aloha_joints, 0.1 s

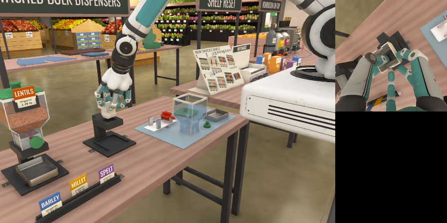R joints -24 40 99 -31 17 -132, 679 230 188, 45 3 -89, -89 -5 -45, 35, tips 0 -22 147, 33 -12 148, 16 21 147, -16 22 147, -33 -12 148. Torso joints 748. Base. Camera -86 694 480, 66 -66 -36, -71 -71 -1
[-0.413, 0.702, 1.730, -0.538, 0.305, -2.307, 0.22, 0.000, -0.022, 0.147, 0.033, -0.012, 0.148, 0.016, 0.021, 0.147, -0.016, 0.022, 0.147, -0.033, -0.012, 0.148, 0.748, 0.000, 0.000, 0.000]

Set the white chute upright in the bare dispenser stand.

[-0.413, 0.716, 1.725, -0.553, 0.297, -2.291, 0.22, 0.000, -0.022, 0.147, 0.018, -0.011, 0.143, 0.016, 0.021, 0.147, -0.015, 0.021, 0.147, -0.018, -0.011, 0.143, 0.748, 0.000, 0.000, 0.000]
